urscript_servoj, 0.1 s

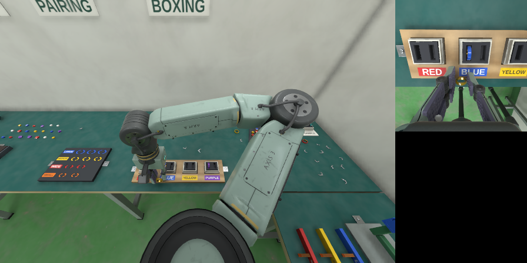R joints 44 107 -76 142 -69 85 -81, 469 144 38, -1 -1 -100, 0 -100 1, 23. Torso joints 574. Base. Head 0 45. Camera 237 0 506, 71 0 -71, 0 -100 0
servoj([0.7764, 1.8710, -1.3346, 2.4854, -1.1961, 1.4768, -1.4130])
rq_move(205)
set_torso([0.574])
set_base([0.000, 0.000, 0.0000])
set_head([-0.0016, 0.7851])

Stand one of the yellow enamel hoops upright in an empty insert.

servoj([0.7772, 1.8723, -1.3315, 2.4839, -1.1959, 1.4785, -1.4146])
rq_move(210)
